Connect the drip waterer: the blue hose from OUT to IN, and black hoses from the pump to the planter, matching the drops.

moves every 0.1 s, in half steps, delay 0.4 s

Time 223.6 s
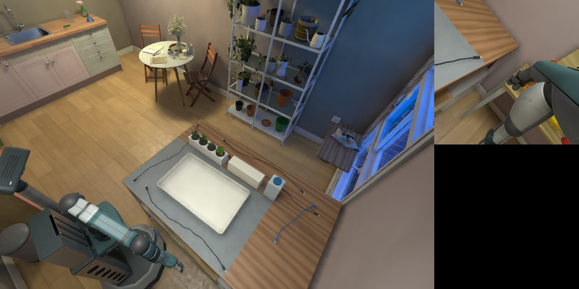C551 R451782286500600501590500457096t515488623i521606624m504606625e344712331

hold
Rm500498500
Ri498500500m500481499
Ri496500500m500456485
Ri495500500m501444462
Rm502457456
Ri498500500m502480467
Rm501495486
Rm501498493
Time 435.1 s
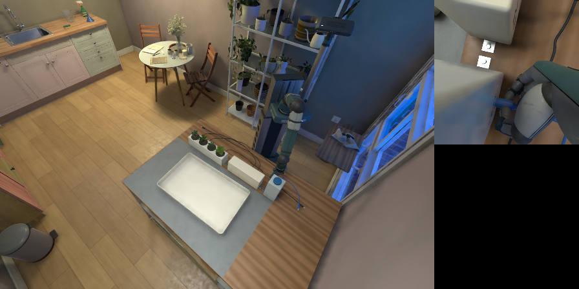C551 R615825413518559421463578550002t515534606i519555608m506546562e631699489

hold
R493498492
R496498493
R498498494498498501500
R502500499496498501500
R505500503496498501500
R502500501498498501500
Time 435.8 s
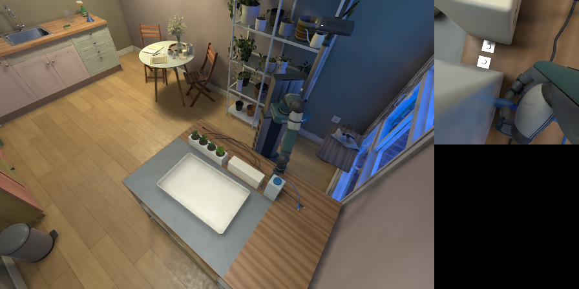C551 R615825413518559421463578550001t514534606i519555608m506546562e631699489

R502498501
Rt504510494i502486491
Rt505511494
Rt504510494
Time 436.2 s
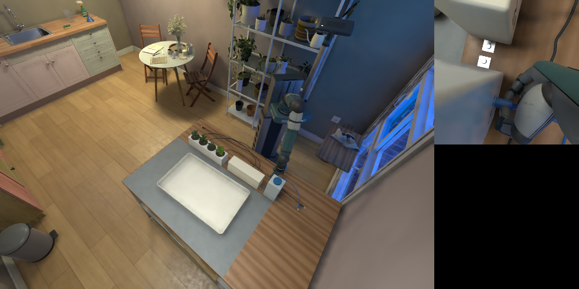C551 R616825413518557420462579548002t516534607i519555608m506546562e631698489

R500500500t503506497i501489494
R498500499t501503499i500494497
R497500497502500499500t499500500i499500500
R496500495502502499500t499498500i499502500
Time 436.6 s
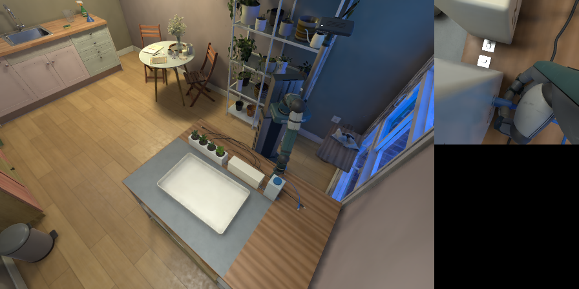C551 R616825413518557420462579548002t517533607i520555608m506546562e632698489

R496500495t500495501i500503499
Rt499490499i499512499m500499503
Rt500490498i498515498m500498507
R501496504t501496499i498511499m500498507
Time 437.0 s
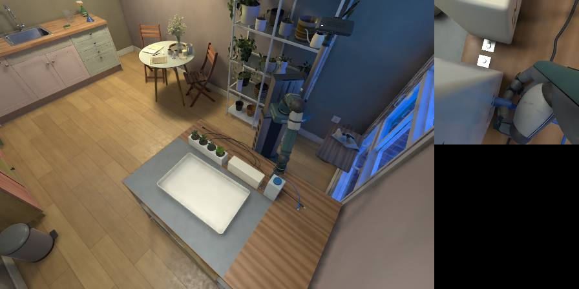C551 R616825413519558420462579548003t517533607i520556609m506546562e632698489

R500490508t501500500i499503500m500499507
R498482513i499499500m500500506
R499476517499496502500
R504470520497488505500
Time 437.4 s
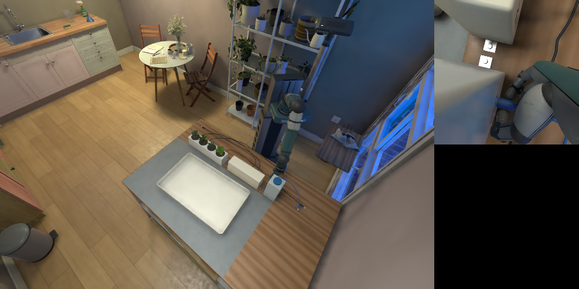C551 R615825413518558420462579549016t516524607i519567608m506544565e631699489

R512468519497480509500
R518470518495474512500
R522472512494468514500
R525476505494466516500
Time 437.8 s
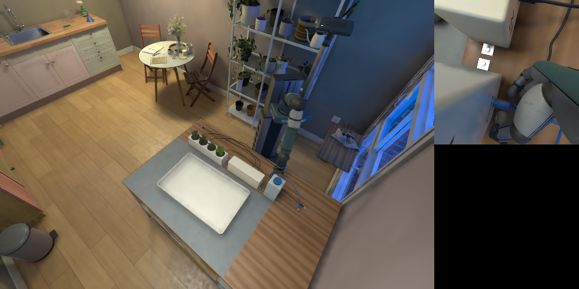C551 R615821415518558420461579548018t517524607i517570607m506543573e632695491

R529480498494466516500
R530486489494466516500
R532490482494466516500
R534492479494466516500
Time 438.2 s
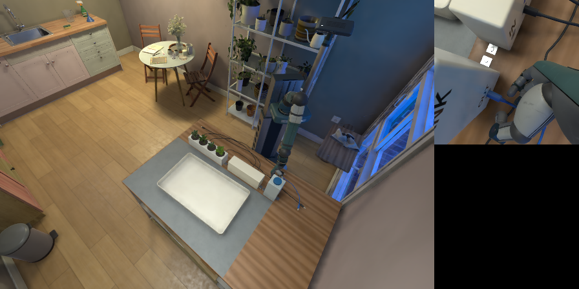C551 R619815419528557423447576537018t517524607i517570607m506544574e633689495

R535492479494468516500
R534490479493468517500
R534490479493468517500
R534492479493468519500
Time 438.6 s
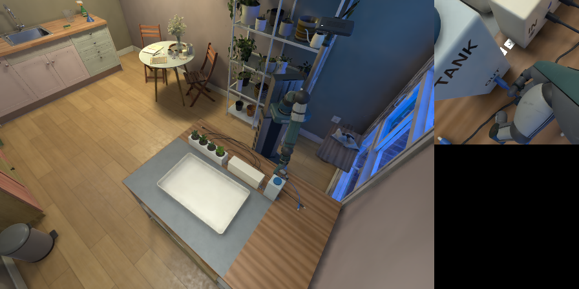C551 R625811417540558429431570518018t517524607i517570607m506544574e636687496

R533494478493468519500
R533498478493468519500
R530504476493468519500
R526514475494468521500
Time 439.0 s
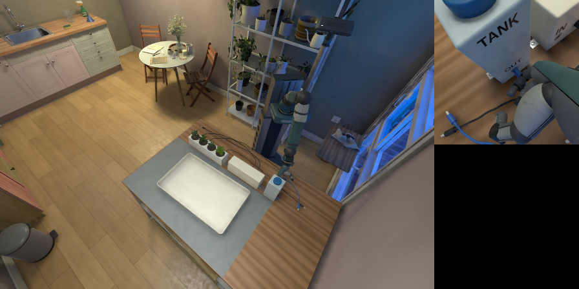C551 R633810413549560437421561496018t517524607i517570607m506544574e638687495

R525520472494470521500
R522522470492470521500
R522522470492470521500
R521524473492472521500
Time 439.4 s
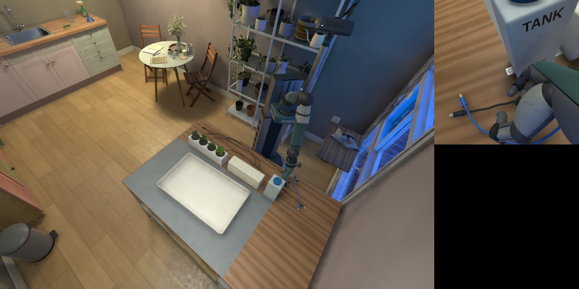C551 R639810409554565447417549474018t517524607i517570607m506544574e641689494

R521524473492472521500
R523524472492470523500
R523522472490470524500
R521524473490472524500
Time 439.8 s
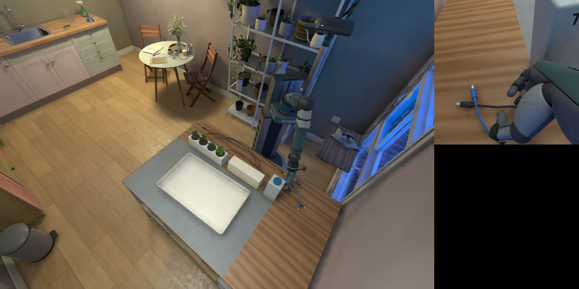C551 R644814403555571456418533453018t517524607i517570607m506544574e643695489

R521522473492474523500
R520520477493478519500
R516514483492482515500
R509510489495488510500
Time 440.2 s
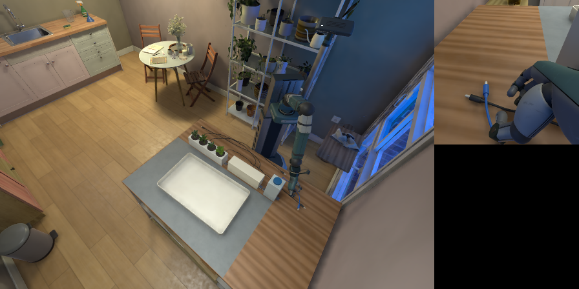C551 R649820397551578463426516434018t517524607i517570607m506544574e645702485

hold
hold
hold
R506504486501496502500t500501500i500498500
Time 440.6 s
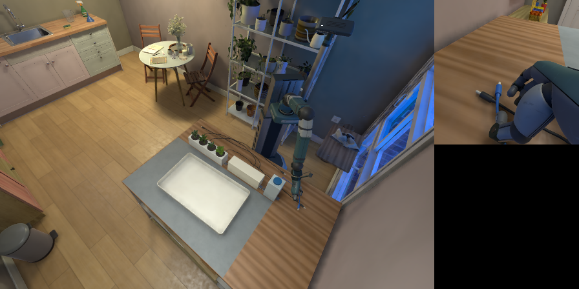C551 R653824392544583467437502422018t517524607i517570607m506544574e647708482

R514510469504494505500t500507498i501493498m500500498
R518516455504490507500t500503499i500497499m499500500
R520518450504490507500t500509497i501492497m500500498
R516524462504492505500t500499500i500499500m500500501
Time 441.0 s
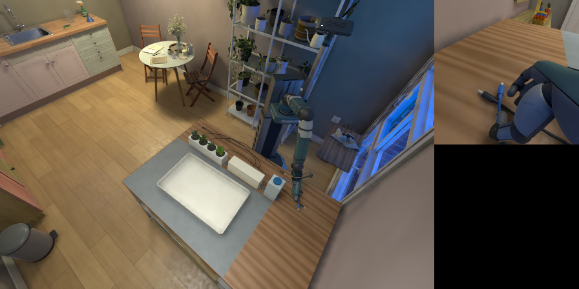C551 R653825392544584467439500421018t517524607i517570607m506544574e647709482

R508526479501494504500t501503499i501495499m500500499
R500524494501498502500t500496502i499504502m500500502
R495518504i499504502
R494514508
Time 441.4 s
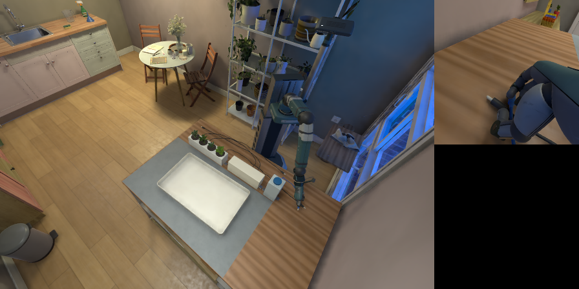C551 R657828384542586472444500417010t517529605i518565606m506544573e649716479

R496514507
R499514504m500501502
R501512504
hold
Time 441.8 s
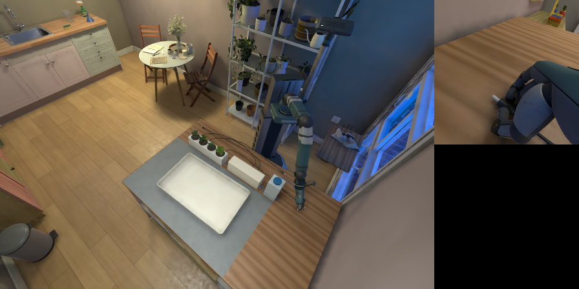C551 R657832381541588474446500416010t517529606i518565607m506543573e649721478

hold
Rm500500502
hold
hold
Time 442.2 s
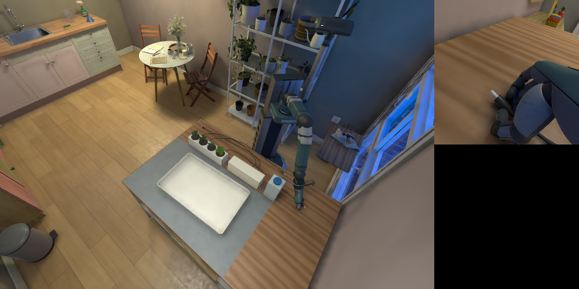C551 R656832382540588473446499416013t517527606i518567607m506543573e648721478

R508506500m500500502
R511502497i499501501
R514502492
R517506488
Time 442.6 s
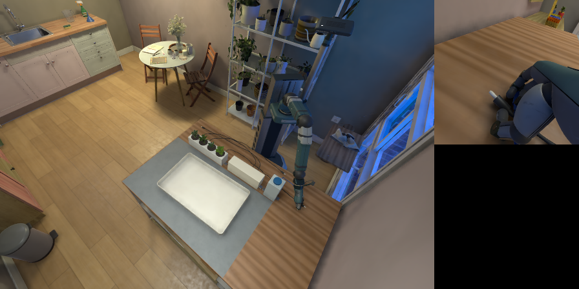C551 R656832382540588473446499416013t517527606i518567607m506543574e648721478

R516510491500498500500m500501502
R510512499i500500499
R504512505
R499512511501502498500
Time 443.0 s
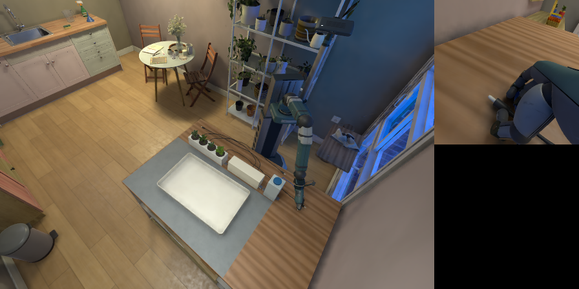C551 R657832381540588474446500416013t517527606i517567608m506543574e649721478

R494508514
R493508519501502498500
R494508514502502499500m499500500
R496508507i500499500
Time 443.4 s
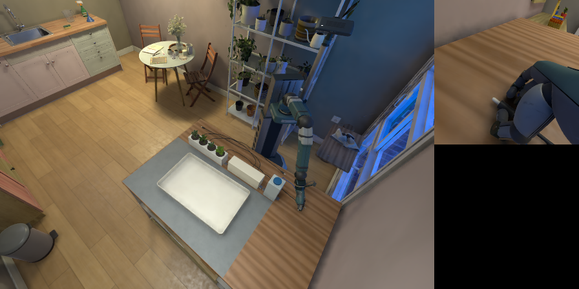C551 R658833380540588474447499415013t517527607i517567608m506544575e649722478

R501508502
R503508497
R506510498
Rm501500501
